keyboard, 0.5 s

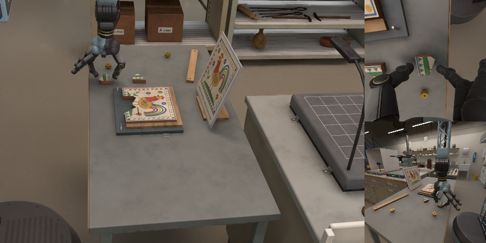R -255 973 1681, -4 100 0, -100 -4 1, 56, tips 0 -41 176, 30 125 156, 0 39 178, -30 125 157. Base. Camera 1013, 4 58 81, 100 -7 0

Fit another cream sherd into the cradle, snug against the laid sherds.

> d1 f10
